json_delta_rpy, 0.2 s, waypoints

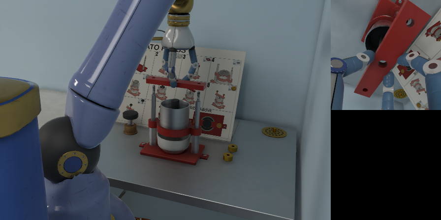R 509 -132 225, 0 -1 -100, 98 -19 0, 33, tips 0 -26 148, 19 15 147, -18 16 147. Base. Camera -443 -235 510, 92 13 -37, 15 -99 3

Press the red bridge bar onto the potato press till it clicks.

{"arm": {"position": {"x": -0.1, "y": 0.1, "z": -6.2}, "rotation": {"roll": 0.0, "pitch": 0.0, "yaw": 0.4}, "grip": 0.14, "thumb": {"thumb_x": 0.0, "thumb_y": 27.9, "thumb_z": -13.9}, "index": {"index_x": -4.0, "index_y": -19.4, "index_z": -5.6}, "middle": {"middle_x": 2.5, "middle_y": -18.6, "middle_z": -4.7}}, "base": {"forward": 0.3, "left": 0.3, "turn_left": 0.0}}
